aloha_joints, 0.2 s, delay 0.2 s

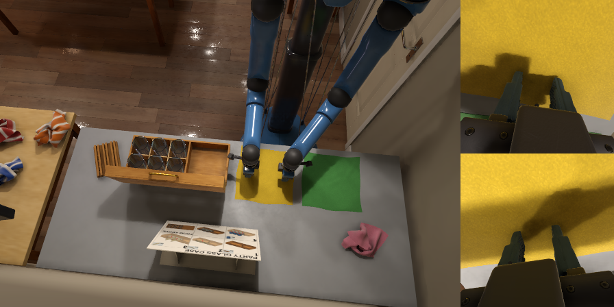R joints 1 4 80 0 -85 -90, 456 -221 841, -1 0 -100, 100 -1 -1, 40. L joints -34 19 61 0 -79 -56, 459 -41 840, 0 0 -100, -100 1 0, 40. Torso joints 825. Base. Camera 965 -260 2255, -39 -4 -92, -9 100 0
[-0.597, 0.328, 1.059, -0.003, -1.386, -0.985, 0.42, 0.014, 0.075, 1.403, 0.001, -1.483, -1.579, 0.42, 0.825, 0.000, 0.000, 0.000]

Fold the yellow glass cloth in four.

[-0.597, 0.330, 1.050, -0.003, -1.379, -0.985, 0.42, 0.015, 0.076, 1.389, 0.001, -1.471, -1.580, 0.42, 0.825, 0.000, 0.000, 0.000]
